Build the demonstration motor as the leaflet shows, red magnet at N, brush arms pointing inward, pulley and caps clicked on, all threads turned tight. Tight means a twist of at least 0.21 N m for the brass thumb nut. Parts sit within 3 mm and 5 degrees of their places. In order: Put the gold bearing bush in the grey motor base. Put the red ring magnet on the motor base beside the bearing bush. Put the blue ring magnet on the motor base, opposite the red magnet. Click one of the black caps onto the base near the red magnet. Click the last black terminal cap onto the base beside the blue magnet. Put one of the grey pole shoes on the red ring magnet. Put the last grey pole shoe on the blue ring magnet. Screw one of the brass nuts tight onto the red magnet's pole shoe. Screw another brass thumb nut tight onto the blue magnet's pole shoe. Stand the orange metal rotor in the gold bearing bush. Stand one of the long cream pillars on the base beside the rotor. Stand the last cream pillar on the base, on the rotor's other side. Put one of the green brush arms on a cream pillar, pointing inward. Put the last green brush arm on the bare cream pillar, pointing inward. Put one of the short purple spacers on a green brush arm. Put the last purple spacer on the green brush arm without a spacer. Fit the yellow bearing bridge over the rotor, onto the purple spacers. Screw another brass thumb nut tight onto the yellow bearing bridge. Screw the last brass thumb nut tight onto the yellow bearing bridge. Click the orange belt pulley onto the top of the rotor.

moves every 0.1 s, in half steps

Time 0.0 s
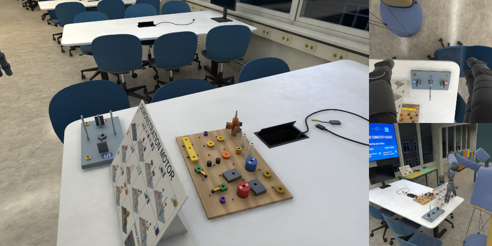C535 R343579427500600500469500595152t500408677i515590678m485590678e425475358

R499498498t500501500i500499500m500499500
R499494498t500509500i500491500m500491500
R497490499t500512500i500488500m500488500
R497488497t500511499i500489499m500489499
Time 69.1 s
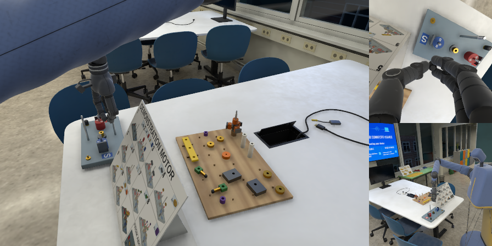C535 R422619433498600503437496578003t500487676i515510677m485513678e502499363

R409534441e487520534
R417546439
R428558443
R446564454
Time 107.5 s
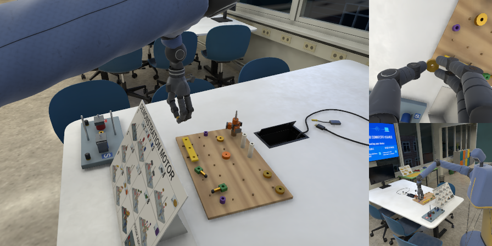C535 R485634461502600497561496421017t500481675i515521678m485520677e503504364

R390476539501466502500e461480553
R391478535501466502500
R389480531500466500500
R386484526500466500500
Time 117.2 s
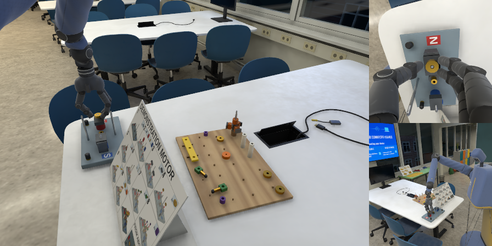C535 R399636469499600500596501526030t500473676i515525677m485526678e447474404

R498496496502420499500e500500500
R498498496500442500500
R500498500500470500500t500504501i500501501m500501500
R498498501499490498500m500501500
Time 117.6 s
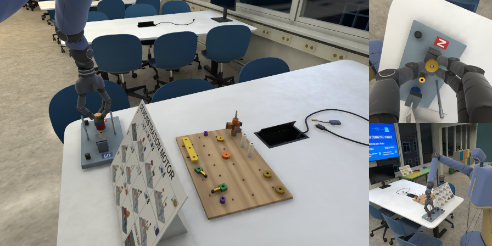C535 R400636469499600500576501565023t500477676i515523678m485522678e446473404

Rt500501500i500499500m500499500
Rt500510495i500491497m500490497
R497498499t500519491i500483494m500482494
Rt500518492i500486495m500485495
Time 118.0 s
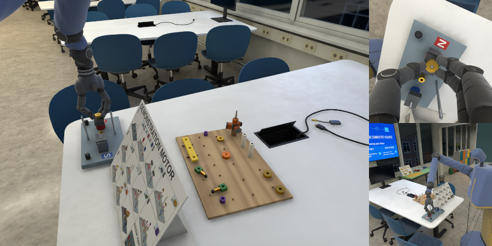C535 R399636469500600500576500565017t500480676i515520677m485520677e446473404

R497496499500512500500m500485495
R496496500501548502500t500518493i500488496
R496496502501580502500i500487496
R498496501500596500500t500520492i500485495m500483494
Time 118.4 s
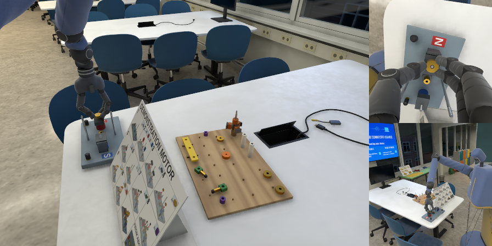C535 R399636469499600500592501539017t500480676i515520677m485519678e450476403

R496496502500600500500t500522490i500483494m500481493
R496496502500598500500t500524488i500483493m500481492
R498496501500598500500m500480492e533542500
R498496501500596500500
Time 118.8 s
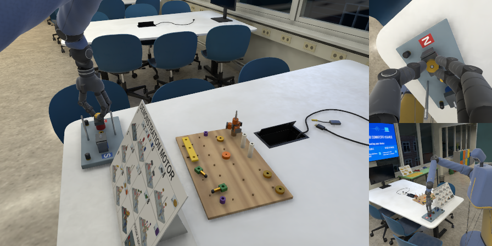C535 R399636470500600500595500469016t500481676i515519677m485519678e457484403

R498496501500598500500e528536498
R498496501501598502500
R498496501500598500500
R500496500500596500500e524538500
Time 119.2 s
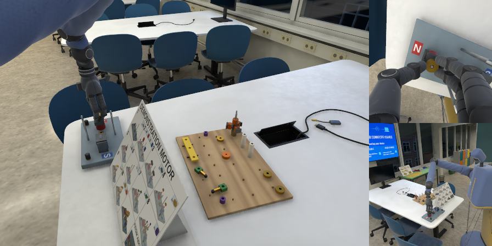C535 R400636470500600500552500415016t500481676i515519677m485519678e463492403

R500496500500598500500
R499496498500598500500
R499496498500596500500e522536496
R499496498500596500500
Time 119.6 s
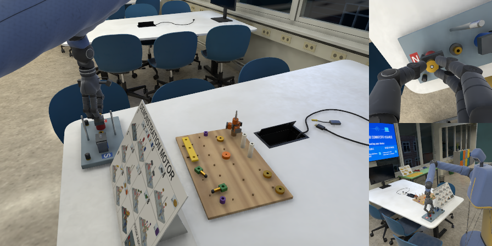C535 R400637470499600499485499401016t500481676i515519677m485519677e468499402

R499496498500598500500
R499496498500598500500e520532495
R498496496502598499500
R498496496500598500500
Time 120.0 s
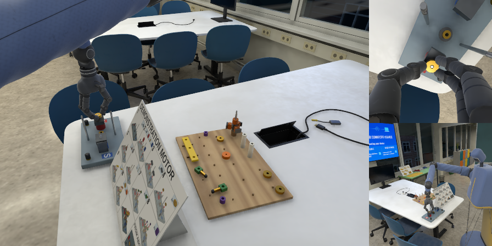C535 R401637470500600500424500435016t500481676i515519677m485519677e472506401

R498496496500598500500
R497496497500596500500e511530499
R497496497500598500500
R497496497500598500500
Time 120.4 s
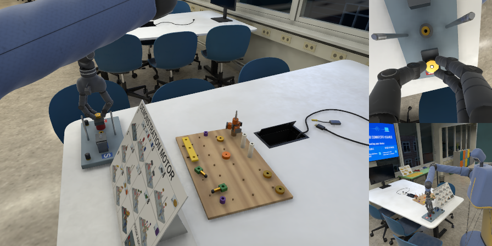C535 R401637470499600500400499500016t500480676i515519677m485519677e475513401

R497496497500598500500e509534500
R497496497500598500500
R497496497500596500500e506526499
R495496498500596500500
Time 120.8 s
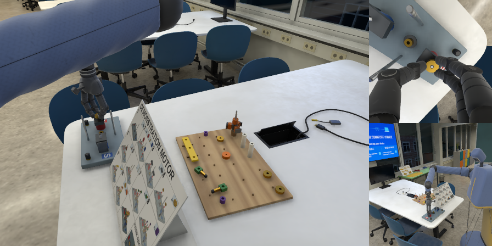C535 R401637469499600500424499565016t500481676i515519677m485519677e477519400

R495496498500596500500
R495496498500592500500e506526499
R495496498500592500500t500518492i500487495m500485494e499510503
R496496500498594501500t500506498i500496499m500495498e497504503
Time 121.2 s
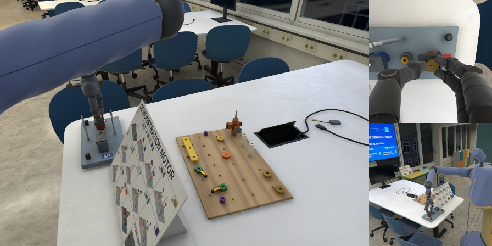C535 R400637469500600500482500598016t500481676i515519677m485519678e478523400

R496496500498590501500t500499500i500501500m500501500
R497496499500558500500t500498500i500502500m500502500e500504500
Rt500497500i500503500m500503500e499486498
R497496499t500497500i500504500m500503500
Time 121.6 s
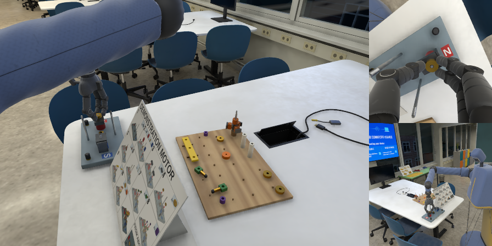C535 R400637469500600500525500597022t500477676i515522677m485522678e477523400

R497498499500500500500
hold
Rt500499500m500502500
R497496499500494500500t500498500i500501500m500502500
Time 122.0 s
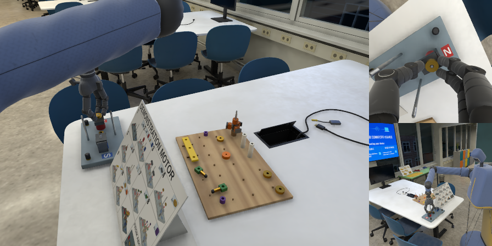C535 R400637469500600500525500597026t500475676i515524677m485524678e477522400

R497496499500462500500
R498496501500428500500t500498500e494472501
R500496500500410500500m500501500e480438505
R500496500502408499500e481436502
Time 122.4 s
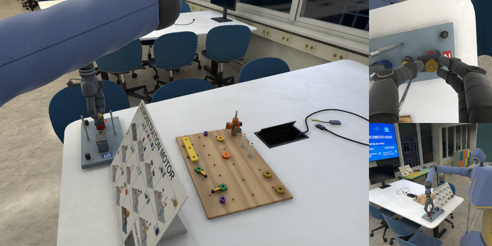C535 R400636469499600499483500598030t500473676i515525677m485525678e476515401

R500496500502408499500
R500498500500410500500e489472501
R501498502500408500500
R499496503499406498500
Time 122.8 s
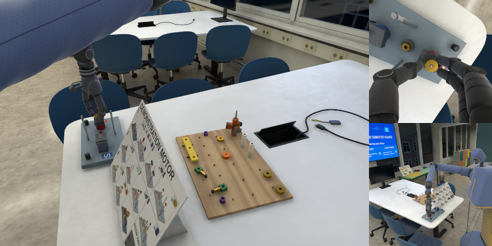C535 R401636469499600500425500567030t500473676i515525677m485526678e473507401

R498498501499406498500
R498496501500410500500e496488500
R498496501500410500500
R498498501500408500500i500501500
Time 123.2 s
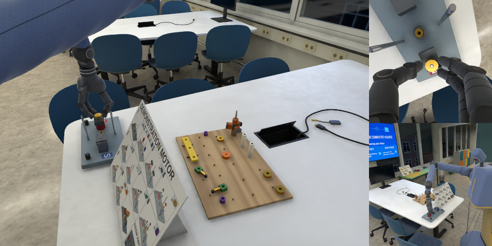C535 R401636470499600500400499505030t500473676i515525677m485526678e471503401

R496498502502406499500
R496496502502406499500e480470505
R496498502499406498500
R495498503499406498500
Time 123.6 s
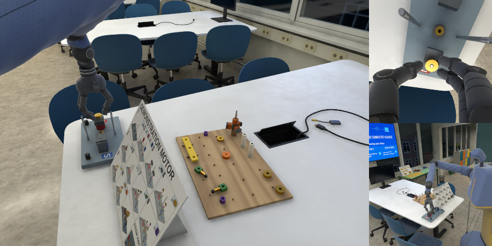C535 R401636470500600500419500441031t500473676i515526677m485526678e466496402

R496498500500406500500e479470503
R497496499500408500500
R496496500502406499500
R494498501502406499500e475470503
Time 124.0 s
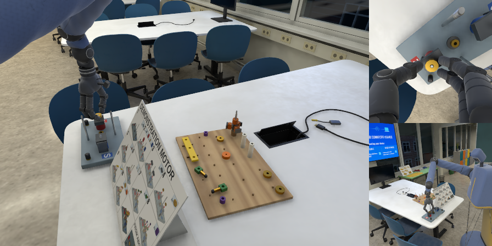C535 R400636470500600500475500403031t500473676i515526677m485526678e461489403

R496498500500408500500
R496496500500406500500
R495496498500406500500e471468504
R497498497500406500500
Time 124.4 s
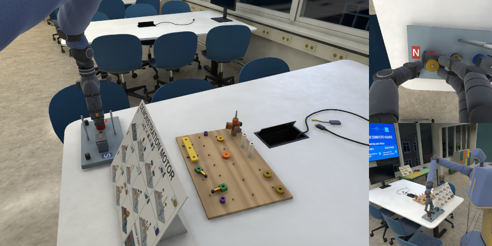C535 R400636470500600500541500409031t500473676i515526677m485526678e455482403

R495496498500406500500
R497498497500406500500e466470502
R498498496502406499500
R497496497502406499500
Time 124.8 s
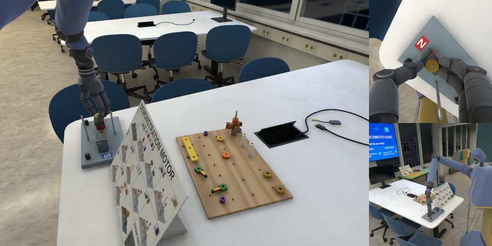C535 R399636470500600500590500456031t500473676i515526677m485526678e448475404

R497496497500406500500
R498498496499408498500e459474506
R500498496499406498500
R498496496500408500500t500502500i500499500m500498500
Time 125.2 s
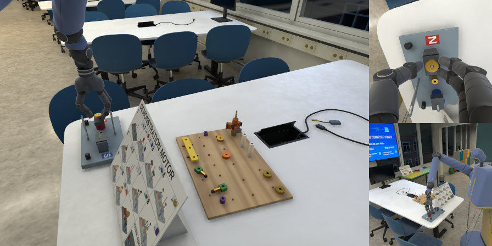C535 R399636469500600500599500513031t500473676i515526677m485526678e439468404

R499498498500418500500t500504500i500491500m500495500e488494503
R499500498500436500500e519516502
R497500499500460500500t500504500i500496500m500495500e525522502
Rt500504500i500502500m500500501
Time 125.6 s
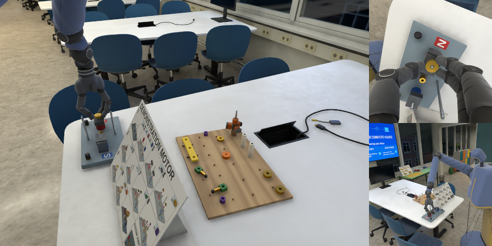C535 R400637469499600500577501564022t500477676i515520678m485522678e440468404

Rt500504500m500501500
Rt500501499i500497499m500497499
Rt500510496i500489497m500488496
Rt500517493i500484495m500483494
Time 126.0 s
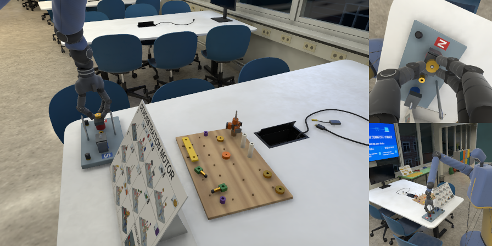C535 R399636469500600500576500565018t500479676i515520677m485521678e440469404

R497498499500502500500
R497496499500532500500e527522501
R497496499500570500500m500485495
R498498501500592500500t500517493i500486495m500484494
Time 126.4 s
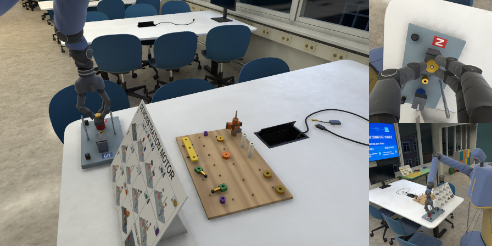C535 R399637469500600500589501545016t500480676i515519677m485519678e445472404

R496496502500596500500t500520491i500484494m500482493
R496496502500598500500t500523489i500482493m500481492
R496496502500598500500t500524489i500481493m500479492
R498496501500598500500
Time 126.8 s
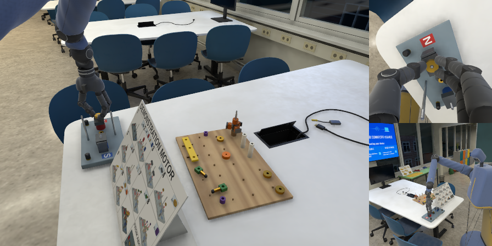C535 R399637470500600500597500476015t500481675i515518677m485519678e453480404

R498496501500596500500t500523489
R498496501500598500500e530538499
R498498501500598500500
R498496501500598500500t500522490i500483493m500481492
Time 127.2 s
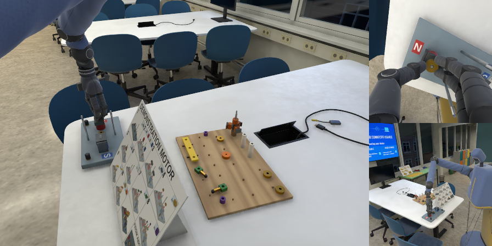C535 R400637470500600500559500419015t500481675i515518678m485519678e460488403

R498496501500598500500e528538498
R500498500500598500500
R499498498500596500500
R499496498500596500500t500521491i500484494e523538498
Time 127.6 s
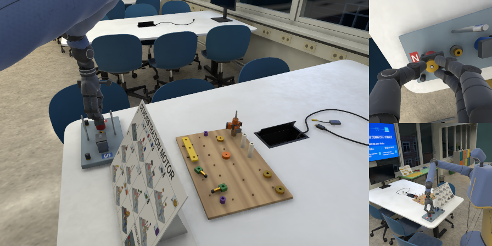C535 R400637470500600499500499400015t500480676i515518677m485519678e466496402

R499498498500596500500
R499496498500598500500e521536497
R499496498500598500500
R497498499500596500500m500482493e518532496
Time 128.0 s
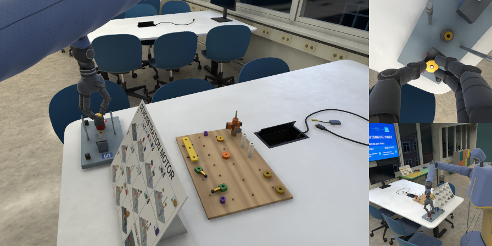C535 R401637470500600499429499430015t500480676i515518677m485519678e470503402

R499498498500596500500
R499496498500598500500
R497498499500598500500e518534496
R497498497500596500500
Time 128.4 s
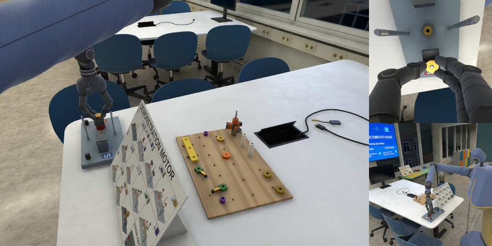C535 R401637470499600500400499493015t500480676i515518678m485519678e474509401

R497496497500598500500t500520491
R497498497500598500500i500485494m500483493e509534500
R497498497500598500500
R497496497500598500500
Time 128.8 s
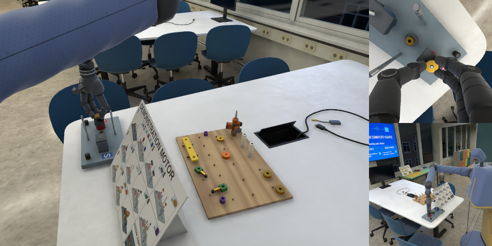C535 R401637469499600500420500559015t500480676i515518678m485519678e476516400

R497496497500598500500e510530498
R497496497500598500500
R495496498500598500500t500517493i500487495m500485494
R496496500500596500500t500507497i500494498m500493498e504526500
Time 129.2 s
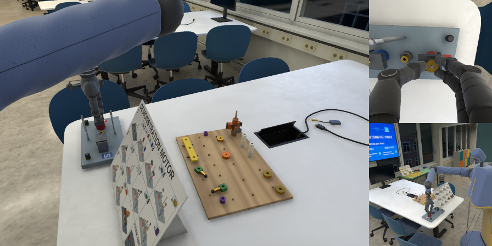C535 R400637469499600500478500598015t500480676i515518678m485519678e478522400

R496496500500594500500t500499500i500501500m500501500
R497496499500566500500t500498500i500502500m500502500e502508499
R497498499500528500500t500498500i500503500m500503500e498490501
Rt500497500i500504500m500503500
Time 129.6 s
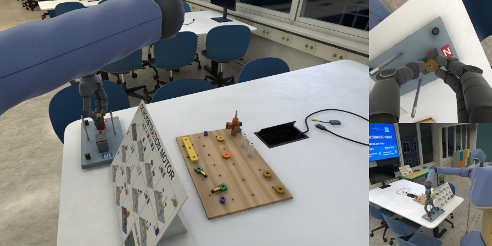C535 R400637469500600500525500597021t500477676i515521678m485521678e478523400

R497498499t500495500i500505500m500505500
Ri500505500
Ri500503500
R497498499500498500500
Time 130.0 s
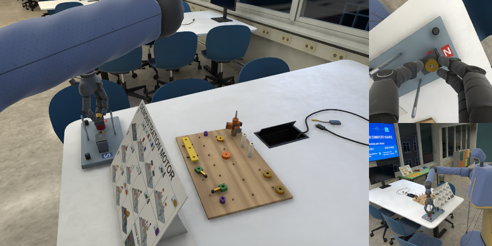C535 R400637469500600500524500597030t500473676i515526678m485526678e478523400

R497496499500470500500
R497494499499434498500e496476500
R498494501499414498500e482438504
R500496500500410500500t500500501e479434503
